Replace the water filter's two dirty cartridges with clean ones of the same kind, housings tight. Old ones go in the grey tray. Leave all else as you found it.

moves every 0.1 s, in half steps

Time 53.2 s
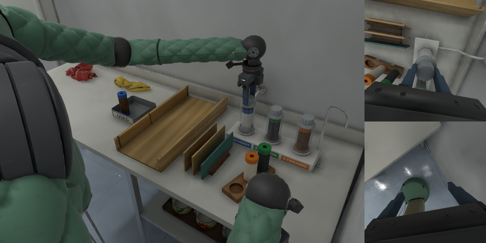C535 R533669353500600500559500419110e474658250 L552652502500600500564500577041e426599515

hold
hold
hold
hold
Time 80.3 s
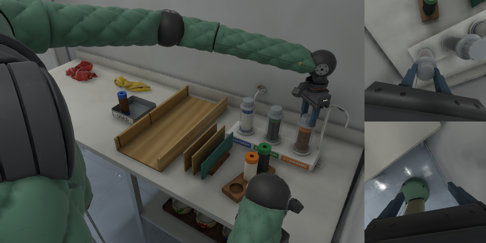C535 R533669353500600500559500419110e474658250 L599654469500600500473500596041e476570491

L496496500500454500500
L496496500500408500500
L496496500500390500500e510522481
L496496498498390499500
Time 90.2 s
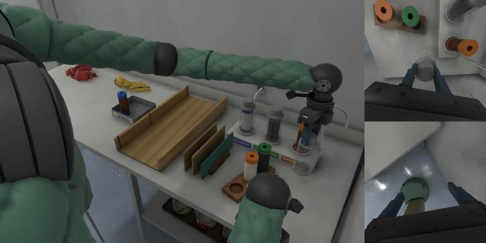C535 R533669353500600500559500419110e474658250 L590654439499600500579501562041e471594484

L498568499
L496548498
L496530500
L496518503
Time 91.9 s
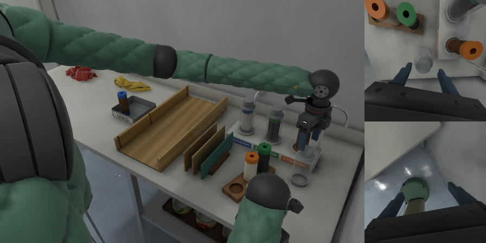C535 R533669353500600500559500419110e474658250 L590655442500600500578500563066e470595483

L517470575500494500500
L523478593500494500500
L523488593500494500500
L521500585500494500500
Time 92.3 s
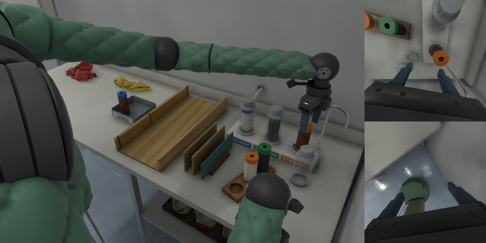C535 R533669353500600500559500419110e474658250 L596651460500600500575500566066e472590486

L513516561501496498500
L506530532501496498500
L500544513
L498554504
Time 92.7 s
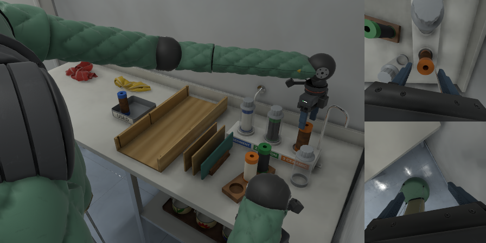C535 R533669352500600500559500419110e474658250 L599658469500600500573500568066e473590484

L497552501
L496538500
L496520500
hold
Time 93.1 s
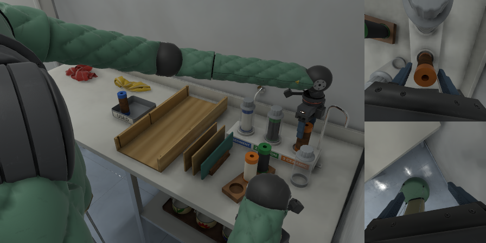C535 R533669353500600500559500419110e474658250 L599667469500600500573500568066e473594482

hold
L497494501500500500460
L497496501500500500460
L497496501500500500460
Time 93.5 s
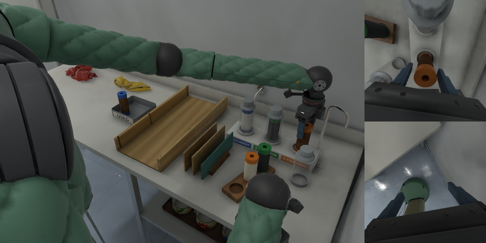C535 R533669353500600500559500419110e474658250 L599667469500600500573500568052e473594481

L497496501500500500460
L496496500500500500490
L496496500501500498490
L496496500501500498490
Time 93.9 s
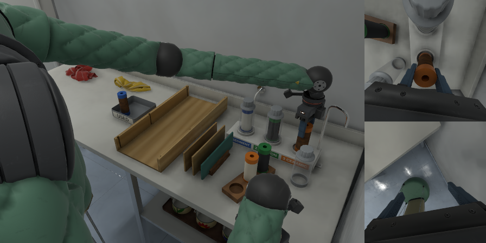C535 R533669353500600500559500419110e474658250 L599667469500600500573500568044e473594482

hold
hold
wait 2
L497480501
L497460501
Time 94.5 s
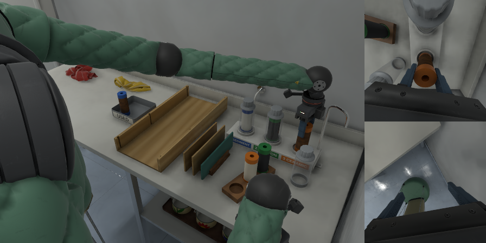C535 R533669353500600500559500419110e474658250 L599666469500600500573499568044e473594482

L497432501
L496410500e512474504
L496394500
L491392500497502501500
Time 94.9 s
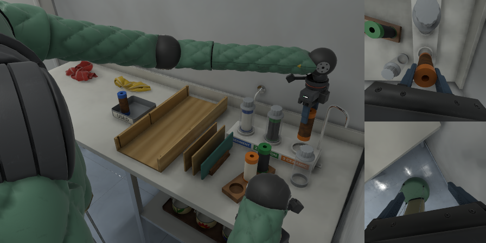C535 R533669353500600500559500419110e474658250 L598649469500600500573499568044e472588486

L483388507498504499500
L469396516500506500500
L452408527500508500500
L434422535499508502500
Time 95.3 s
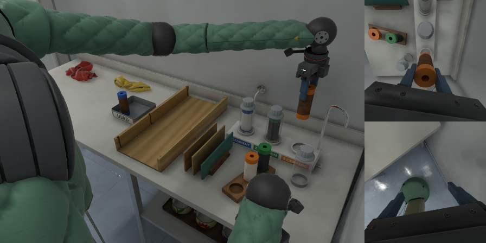C535 R533669352500600500559500419110e474658250 L593627472501600500576499565044e467580496

L417450542499508502500
L407472548500508500500
L402490553500506500500
L402496553499506502500
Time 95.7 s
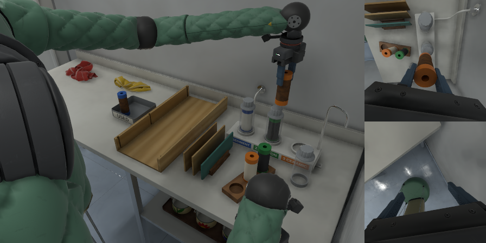C535 R533669353500600500559500419110e474658250 L574620482501600500579499561044e451580510

L401500552499508502500
L402500550499508502500
L402500550500506500500
L402500553500506500500
